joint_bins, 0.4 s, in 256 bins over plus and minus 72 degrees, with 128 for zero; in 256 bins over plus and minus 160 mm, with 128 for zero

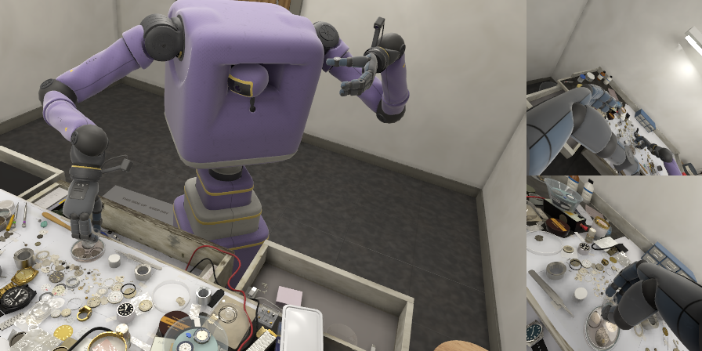R joints 1 60 1 111 36 -68 54, 462 -476 77, 6 11 -99, 87 -50 0, 14, tips 17 23 105, 26 54 106, 7 54 106. L joints 58 36 -22 127 79 -70 100, 436 82 426, -17 -96 -21, -96 12 26, 83, tips 17 11 104, 26 -92 107, 7 -92 107. Torso joints 355. Camera 1175 -460 720, -73 39 -56, 38 91 14

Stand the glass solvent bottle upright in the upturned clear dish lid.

131 118 133 120 143 144 125 0 128 128 128 128 128 128 128 128 128 128 128 128 128 128 128 128 255 128 128 128 128 128 128 128 128 128 128
